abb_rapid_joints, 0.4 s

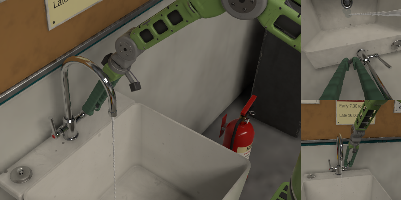R joints 80 61 74 5 19 7, 227 -808 964, 11 -43 -90, 99 0 12, 12. Torso joints 142. Camera 1077 23 2008, -62 -44 -65, -60 80 3
MoveAbsJ [79.7,60.9,74.3,5.4,18.5,7.1], vmax, fine, tool0;
g_MoveTo 12.1;
Set_torso [142.4];

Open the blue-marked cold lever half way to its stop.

MoveAbsJ [79.5,60.6,74.8,4.9,18.9,7.7], vmax, fine, tool0;
g_MoveTo 44.2;
